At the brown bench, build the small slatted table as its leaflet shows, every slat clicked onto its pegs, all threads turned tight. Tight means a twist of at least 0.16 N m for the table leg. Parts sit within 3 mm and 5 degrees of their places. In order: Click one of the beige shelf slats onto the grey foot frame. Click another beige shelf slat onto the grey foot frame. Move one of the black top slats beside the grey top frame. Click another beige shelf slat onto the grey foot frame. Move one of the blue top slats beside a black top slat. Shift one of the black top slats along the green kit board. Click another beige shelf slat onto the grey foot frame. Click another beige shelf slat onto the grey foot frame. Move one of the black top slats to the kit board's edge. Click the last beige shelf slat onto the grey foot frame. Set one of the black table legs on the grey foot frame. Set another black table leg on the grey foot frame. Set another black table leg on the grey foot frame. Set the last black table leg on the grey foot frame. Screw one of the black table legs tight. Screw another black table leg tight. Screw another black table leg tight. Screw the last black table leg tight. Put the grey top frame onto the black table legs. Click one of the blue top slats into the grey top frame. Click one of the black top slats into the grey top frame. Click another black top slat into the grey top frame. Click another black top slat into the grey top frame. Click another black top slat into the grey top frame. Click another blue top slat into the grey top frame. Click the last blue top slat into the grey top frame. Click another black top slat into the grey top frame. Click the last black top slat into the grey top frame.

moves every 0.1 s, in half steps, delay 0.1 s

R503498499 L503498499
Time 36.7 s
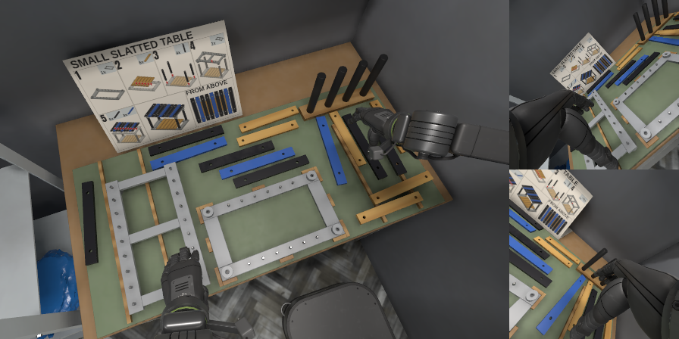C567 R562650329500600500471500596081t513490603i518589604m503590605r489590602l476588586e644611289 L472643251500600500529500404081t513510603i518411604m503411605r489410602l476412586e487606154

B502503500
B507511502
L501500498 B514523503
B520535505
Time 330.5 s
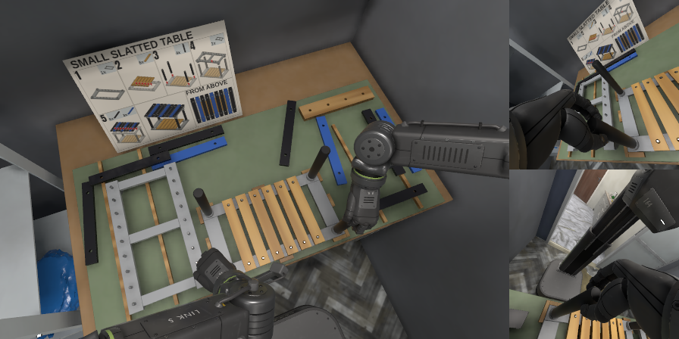C567 R557661284500600500497500400021t512518605i520552605m505552605r492534555l482533550e611584275 L481661258500600500572500431021t513480605i520447605m506447605r492466555l482467550e442574215

R500498500500566500500t501509499i499497499m500498499 L501500498498566499500t502476492i498509497m499508496l501500498e460506453
R498500499500606500500t501517496i499493497m500495497r500500498l500500498e587520477 L503500499498606499500i499510497m500509497r500500498l501500498e424532412
R498500499500630500500t502523493i499490496m500491495e614536463 L503498499498630499500t501478493r500500498e404562379
R498498499500640500500t503521494r500500497l501500498 L501498498501640498500r500500498l500500498e413570372
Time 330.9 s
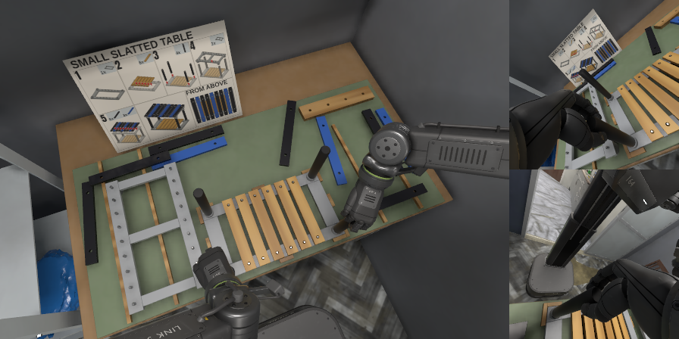C567 R557661284500600500460501408018t512520604i520551605m505552605r492534554l482533549e618584273 L481661258500600498541499409018t513477604i520447605m505447605r492466552l483467547e437575209

R500498500499642502500t503521494i498490497m499490496l501500498 L500500496501642498500r500500498l500500498e436558389
R500498500499632502500r500500498e589502450 L501500498503634497500
R500498500500612504500r500500498l500500498 L501500498503612497500r500500498l500500498e494478476
R500498500501592503500e550506467 L503498499503592497500
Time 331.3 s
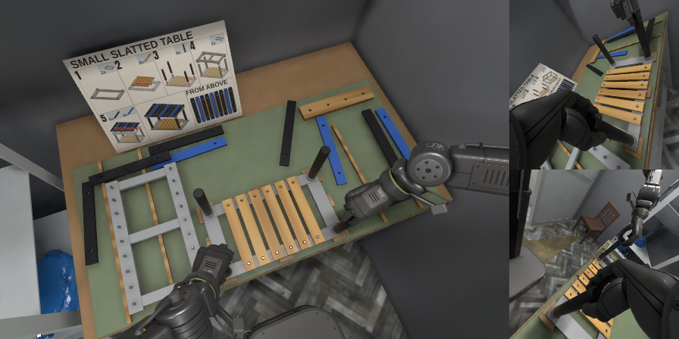C567 R556661284501600500407501464017t511521604i520551605m504551605r492534551l483533547e635587266 L481661258499600497464497407018t512477604i521447605m505446605r492467550l482467545e425583191

R501498498501580503500t504521494i498489496r500500498l500500498 L500498500503578499500e513468517
R501500498499580502500e527500480 L499500502503580499500m500510496r500499499l500499499e498522506
R501500496499588502500e524518481 L500500500503588499500
R500500496498598499500r500501499l500501499e528546482 L501498498501600498500
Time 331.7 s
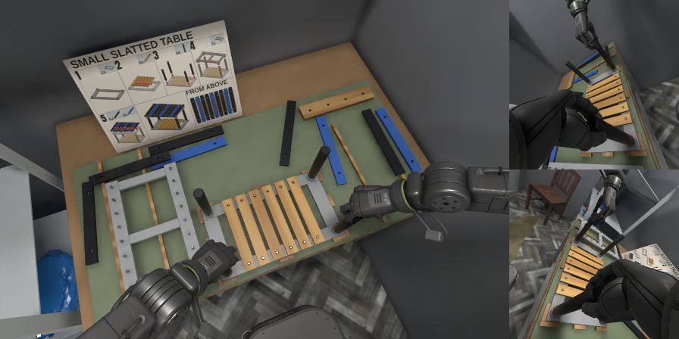C567 R556661285501600500401500511017t511522604i521551605m504552605r492533549l482533544e642587261 L481661258498600499426498433018t513477605i521447605m505447605r492466549l482466544e426578192

R501500498500614500500 L501498496499616497500
R502498501502628501500 L504498495499628497500i497511496r500499499l500499499
R504498501504640501500t507519494m500488495r499501499l500501499e464534529 L502498494499638497500e538538582
R502498501503642503500e433520550 L502498494499640497500e550520597
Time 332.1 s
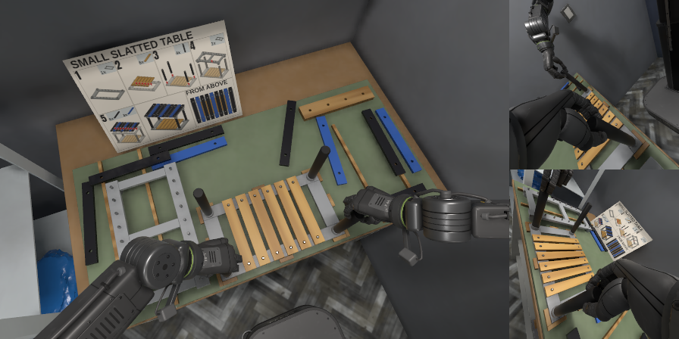C567 R556661285501600499427502568017t511522604i521551605m504553605r492534548l482534544e645594259 L481661258498600500400498492018t513477605i520447605m506447605r492465548l482465543e427590196

R501498498501636503500e404490565 L501498496499636497500e563496600
R498500495502626501500e364426574 L501498496498626499500r499499499e570472598
R501498496503602499500m501489495r500501499e353384563 L500498496498602499500e567462580
R503496497503566497500 L499498496499566502500
